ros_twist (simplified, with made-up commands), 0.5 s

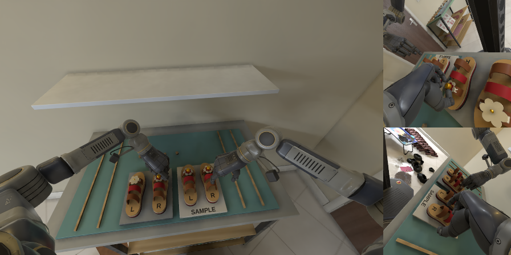R 400 -101 139, 0 0 -100, -17 99 0, 43, tips 15 7 125, 15 87 125, 7 43 74, -10 40 66, -22 39 59. L 431 155 88, -3 -5 -100, 48 88 -6, 11, tips 17 -28 106, 17 -66 108, 6 -43 73, -10 -40 65, -22 -40 58. Base. Camera 117 4 670, 73 4 -68, 5 -100 0

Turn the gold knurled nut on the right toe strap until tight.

right_twist: {linear: {x: 0.000, y: 0.001, z: 0.000}, angular: {x: 0.00, y: 0.00, z: 0.00}}
right_gripper: {position: 0.043}
right_thumb: {thumb_x: 0.000, thumb_y: 0.000, thumb_z: 0.000}
right_index: {index_x: 0.000, index_y: 0.000, index_z: 0.000}
right_middle: {middle_x: 0.000, middle_y: 0.000, middle_z: 0.000}
right_ring: {ring_x: 0.000, ring_y: 0.000, ring_z: 0.000}
right_little: {little_x: 0.000, little_y: 0.000, little_z: 0.000}
left_twist: {linear: {x: 0.002, y: 0.003, z: 0.000}, angular: {x: 0.07, y: 0.00, z: 0.62}}
left_gripper: {position: 0.011}
left_thumb: {thumb_x: 0.000, thumb_y: 0.000, thumb_z: 0.000}
left_index: {index_x: 0.000, index_y: 0.000, index_z: 0.000}
left_middle: {middle_x: 0.000, middle_y: 0.000, middle_z: 0.000}
left_ring: {ring_x: 0.000, ring_y: 0.000, ring_z: 0.000}
left_little: {little_x: 0.000, little_y: 0.000, little_z: 0.000}
cmd_vel: {linear: {x: 0.000, y: 0.000}, angular: {z: 0.000}}
